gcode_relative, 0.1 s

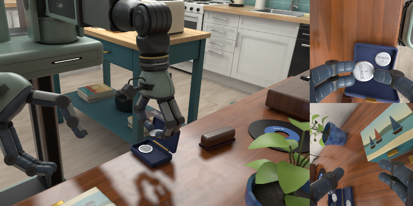R 640 -117 987, 66 44 -61, -17 -71 -68, 55, tips 0 -37 145, 12 36 147, -12 36 147. L 619 114 916, 13 -1 -99, -99 3 -13, 25, tips 0 26 130, 12 -17 131, -12 -17 131. Camera 1008 -279 1241, -65 64 -41, 69 73 4

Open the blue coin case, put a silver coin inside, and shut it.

T1 G91 G1 X0.0 Y0.0 Z0.0 A0.0 B0.0 C0.0 S55.9
T2 G91 G1 X0.1 Y0.1 Z-6.4 A0.0 B0.0 C0.0 S10.7
